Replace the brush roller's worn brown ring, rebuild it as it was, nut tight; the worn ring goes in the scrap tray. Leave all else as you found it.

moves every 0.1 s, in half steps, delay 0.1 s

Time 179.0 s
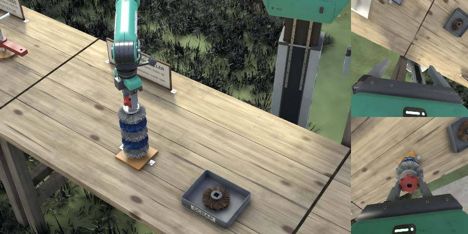C543 R449813604500600500546500411048e452749698 L634761569501600501406500533110e725719582

R504500502500616500500
R504500502500614500500
R504500502500614500500
R503500500500616500500
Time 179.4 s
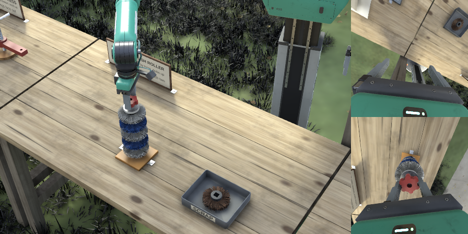C543 R449814604500600500475500403048e452749698 L634761569501600501406500533110e725719582

R503500500500616500500
R503500500500616500500
R503500500500614500500
R503500500500614500500
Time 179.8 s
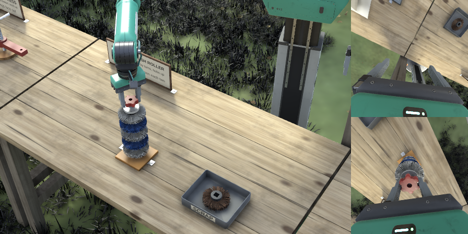C543 R450814605500600500412500453048e452751698 L634761569501600501406500533110e725719582

R503500500499616501500
R503500500499616501500
R503500500500614500500
R501500499499614501500
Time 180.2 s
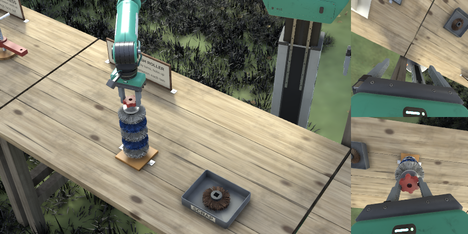C543 R450814605500600500410500544048e453752698 L634761569501600501406500533110e725719582

R501500499499616501500
R501500499499616501500
R500500500499614501500
R501500501499614501500
